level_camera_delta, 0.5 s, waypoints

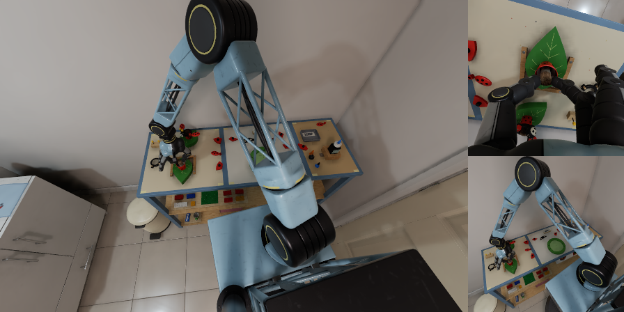R -294 812 510, -1 100 -1, -97 -1 -26, 18, tips 0 -22 175, 30 99 175, 0 19 178, -30 100 175. Camera 1772, 0 83 55, 100 0 0

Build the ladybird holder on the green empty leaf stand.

R500505500500500500485t500502499i500500500m500497499r500500500
